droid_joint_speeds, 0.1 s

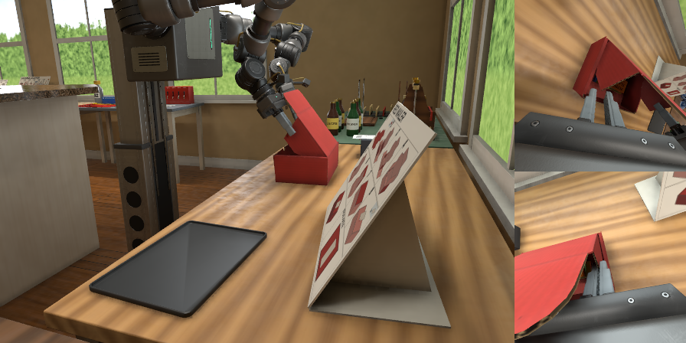R joints 102 -13 -133 129 -77 -41 60, 448 -86 961, 60 -2 -80, -5 -100 -2, 2. L joints 86 45 -115 139 -39 -45 -3, 420 161 963, 42 -40 -81, 14 -86 50, 16. Torso joints 813. Base. Camera 686 -1199 1146, -29 92 -26, 96 29 -3

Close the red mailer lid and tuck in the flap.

[0.00, 0.00, 0.00, 0.00, 0.00, 0.00, -0.01, 1.00, -0.40, 0.67, 0.30, -0.27, 0.84, 1.15, -0.48, 0.86, 0.000, 0.000, 0.000, 0.00]
